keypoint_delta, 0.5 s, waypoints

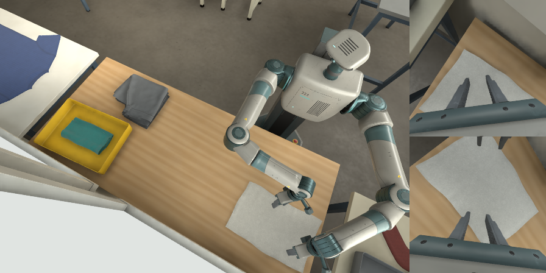R 393 1108 91, -9 98 -17, -97 -13 -23, 46. L 438 1106 -117, -9 98 -17, -96 -13 -23, 49. Base. Camera 1986, 1 92 38, 100 -1 0

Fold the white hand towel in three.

R677516448487486435484498518 L545515456492499514478486434 B500500500
